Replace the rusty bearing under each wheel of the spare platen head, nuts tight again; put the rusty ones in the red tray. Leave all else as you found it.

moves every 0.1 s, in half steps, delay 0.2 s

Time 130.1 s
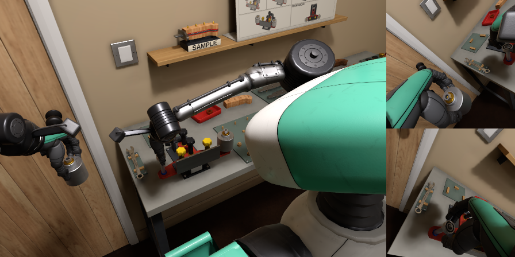C538 R469622376500600500474500596035t514522624i524571625m506572625r490542558l478541552e556558375 L420602349500600500511500401045t515485624i523424625m506426625r490457556l478458551e429585247

R502498500500492500500r500499505
R502496500500484500500r500500502l500499503
R502492502500468502500r500500501
R504490503500456500500r500500501l500500501
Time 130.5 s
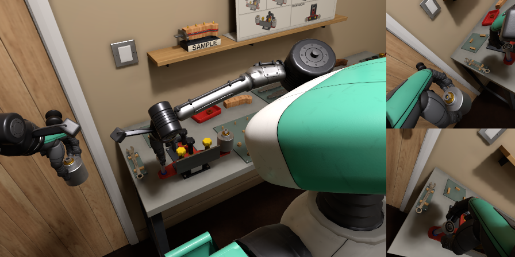C538 R469622376500600500470500595036t514521624i524572625m506572625r490540565l479540558e557558375 L420602349500600500511500401045t515485624i523424625m506426625r490457556l478458551e429585247

R504490503500450500500
R504490503500452500500
R504492503500462500500e532504518
R502494502500476500500
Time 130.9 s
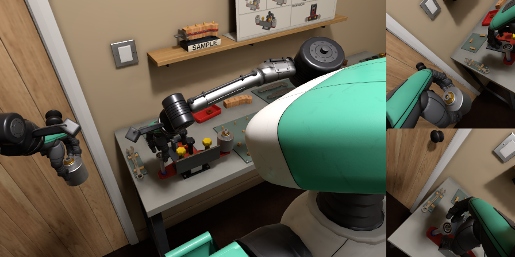C538 R469620376500600500441500581036t515521624i524572625m506572625r490540566l478539559e564559380 L420602349500600500511500401045t515485624i523424625m506426625r490457556l478458551e429585247

R500496500500488500500
Lt503457485m500521493
hold
hold
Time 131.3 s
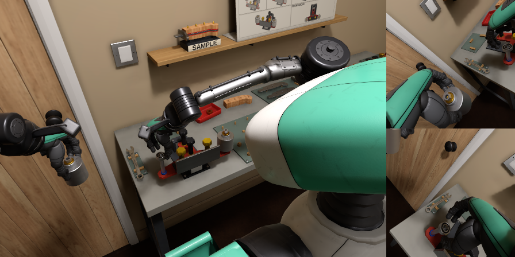C538 R469619377500600500429500570036t515521624i524572625m506572625r490540566l478539559e569560383 L420602349500600500511500401045t515485624i523424625m506426625r490457556l478458551e429585247

Rt501499500i500502501m500499500
Rt500492502i498510503m499491496
Rt500480502i495522502m499479480
Rt500472499i493527498m500474461
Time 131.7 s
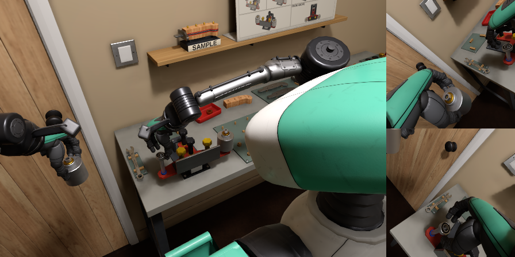C538 R469619377500600500429500570037t515521624i524574626m506572625r490540566l478539559e569560383 L420602349500600500511500401045t514485624i523424625m506425625r490457556l478458551e429585247

Rt501476497i494521496m501483457
Ri496511497m501494473
Rm500498492
Rm500500497
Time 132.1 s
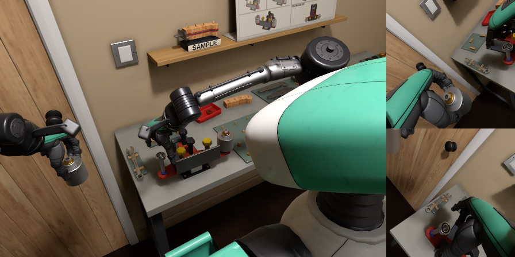C538 R469619377500600500429500570069t515490624i516605624m506544577r490540566l478539559e569560383 L420602349500600500511500401045t514485624i523424625m506425625r490457556l478458551e429585247

hold
Rt500510501i500495501
Rt500515501i500490502
Rt500515498i500488501
Rt500512492i500487495
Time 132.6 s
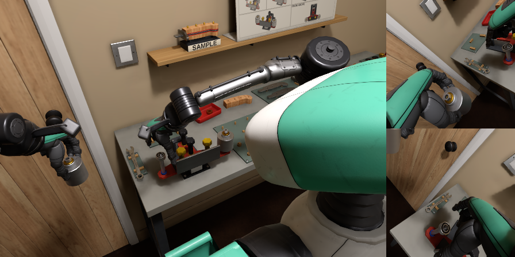C538 R469619377500600500429500570064t516494624i515602625m506544575r490540566l478539559e569560383 L420602349500600500511500401045t514485624i523424625m506425625r490457556l478458551e429585247

Rt500513484i500489491
Rt500509486i500489484
Rt501510490i501490487
Rt501512496i501490492
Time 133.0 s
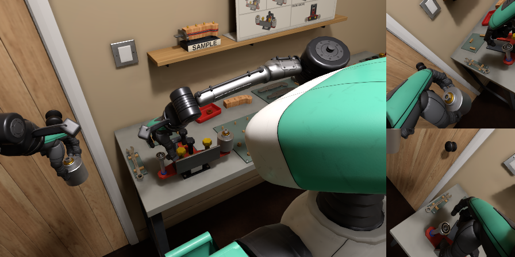C538 R469619377500600500429500570033t516515610i515582615m506544574r490540566l478539559e569560383 L420602349500600500511500401045t514485624i523424625m506425625r490457556l478458551e429585247

Rt501514499i501490498
Rt501509500i502489500 Lt506457485m500522492
Ri501495500
Ri500495500
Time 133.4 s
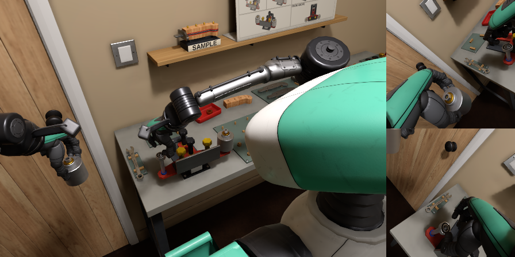C538 R469619377500600500429500570015t517528607i517570608m506544574r490540566l478539559e569560383 L420602349500600500511500401045t514485624i523424625m506425625r490457556l478458551e429585247

Rt499495499i500496499
Rt500502497i502488495m500500498r500500498l501500498
Rt500501500i500499500m500499500r499500500l501500500
Rt501505499i501496499m500500499r500500499
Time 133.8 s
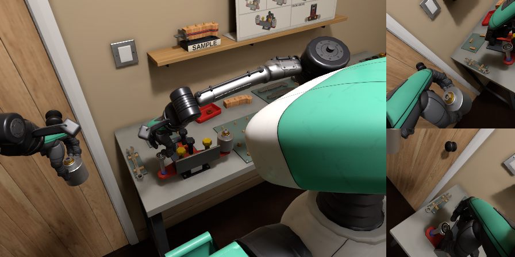C538 R469619377500600500429500570011t517528606i518563607m506544574r490540566l479539559e569560383 L420602349500600500511500401045t515485624i523424625m506426625r490457556l478458551e429585247

Rt501510496i501492497m500500497r500500497l500500498
Rt500501501i500501501m500500501r500500501l500500501
Rm500500502
Rr500500502
